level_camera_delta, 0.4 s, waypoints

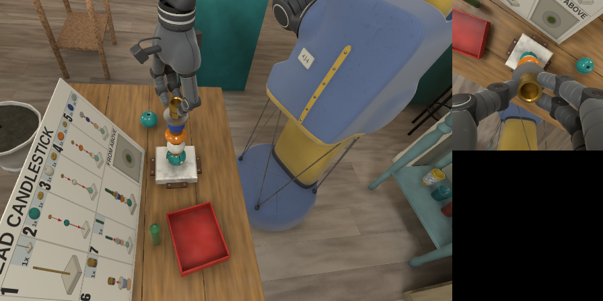R -47 401 429, 1 100 0, -60 1 80, 21, tips 0 -22 177, 15 22 178, -15 21 178. Camera 663, 12 79 60, 99 -16 0

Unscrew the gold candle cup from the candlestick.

R500498502500401500486t500514495i500489496m500492497
